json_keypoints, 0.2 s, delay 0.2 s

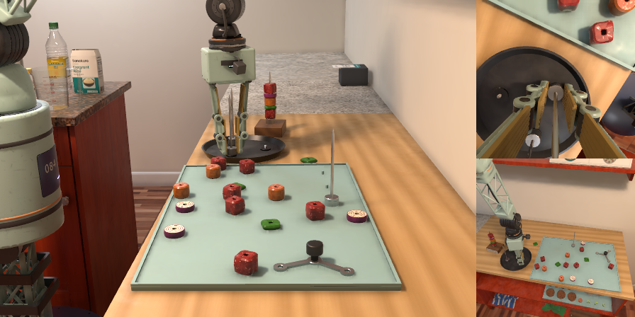R 633 -46 918, 0 0 -100, -95 -30 0, 27. Base. Camera 744 -1412 1308, -7 95 -30, 100 6 -3
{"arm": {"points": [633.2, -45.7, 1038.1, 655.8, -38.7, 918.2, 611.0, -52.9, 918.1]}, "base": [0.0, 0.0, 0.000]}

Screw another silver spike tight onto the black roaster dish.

{"arm": {"points": [633.3, -45.6, 1038.1, 642.9, -49.5, 918.2, 623.9, -42.1, 918.1]}}
